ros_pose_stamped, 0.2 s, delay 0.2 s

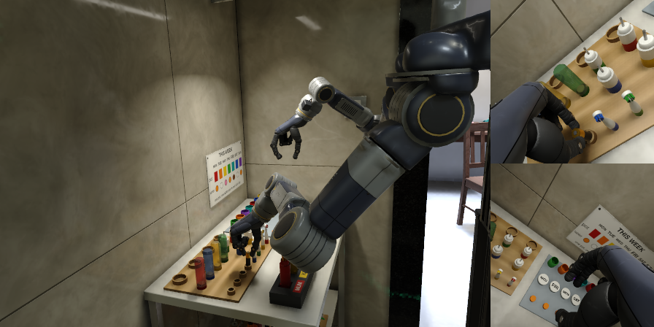R 444 -261 303, 0 0 -100, 100 -1 0, 39, tips 15 20 124, 24 73 125, 6 74 126, -10 41 66, -21 39 60. L 511 -21 62, 0 0 -100, -100 1 0, 3, tips 15 -32 124, 16 -57 125, 6 -44 72, -10 -40 63, -21 -39 57. Base. Camera 154 843 545, 36 -90 -23, -93 -36 -6
right_pose: {position: {x: 0.4437, y: -0.2610, z: 0.3032}, orientation: {x: -0.709, y: -0.705, z: -0.002, w: 0.000}}
right_gripper: {position: 0.0385}
right_thumb: {thumb_x: 0.0148, thumb_y: 0.0200, thumb_z: 0.1244}
right_index: {index_x: 0.0240, index_y: 0.0731, index_z: 0.1252}
right_middle: {middle_x: 0.0060, middle_y: 0.0739, middle_z: 0.1259}
right_ring: {ring_x: -0.0097, ring_y: 0.0406, ring_z: 0.0659}
right_little: {little_x: -0.0215, little_y: 0.0394, little_z: 0.0595}
left_pose: {position: {x: 0.5108, y: -0.0208, z: 0.0620}, orientation: {x: 0.704, y: -0.710, z: 0.000, w: 0.001}}
left_gripper: {position: 0.0028}
left_thumb: {thumb_x: 0.0150, thumb_y: -0.0323, thumb_z: 0.1239}
left_index: {index_x: 0.0160, index_y: -0.0567, index_z: 0.1254}
left_middle: {middle_x: 0.0065, middle_y: -0.0435, middle_z: 0.0721}
left_ring: {ring_x: -0.0097, ring_y: -0.0402, ring_z: 0.0632}
left_little: {little_x: -0.0211, little_y: -0.0390, little_z: 0.0575}
base: {forward: 0.0000, left: 0.0000, turn_left: 0.000}

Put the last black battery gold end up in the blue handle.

right_pose: {position: {x: 0.4436, y: -0.2610, z: 0.3034}, orientation: {x: -0.709, y: -0.705, z: -0.002, w: 0.000}}
right_thumb: {thumb_x: 0.0149, thumb_y: 0.0201, thumb_z: 0.1244}
right_index: {index_x: 0.0239, index_y: 0.0725, index_z: 0.1252}
right_middle: {middle_x: 0.0060, middle_y: 0.0739, middle_z: 0.1258}
right_ring: {ring_x: -0.0097, ring_y: 0.0402, ring_z: 0.0654}
right_little: {little_x: -0.0213, little_y: 0.0394, little_z: 0.0596}
left_pose: {position: {x: 0.4803, y: -0.0473, z: 0.1187}, orientation: {x: 0.704, y: -0.710, z: 0.001, w: 0.001}}
left_gripper: {position: 0.0000}
left_thumb: {thumb_x: 0.0160, thumb_y: -0.0443, thumb_z: 0.1204}
left_index: {index_x: 0.0179, index_y: -0.0448, index_z: 0.1214}
left_middle: {middle_x: 0.0065, middle_y: -0.0436, middle_z: 0.0674}
left_ring: {ring_x: -0.0096, ring_y: -0.0402, ring_z: 0.0585}
left_little: {little_x: -0.0206, little_y: -0.0396, little_z: 0.0547}
base: {forward: -0.0002, left: 0.0002, turn_left: 0.000}
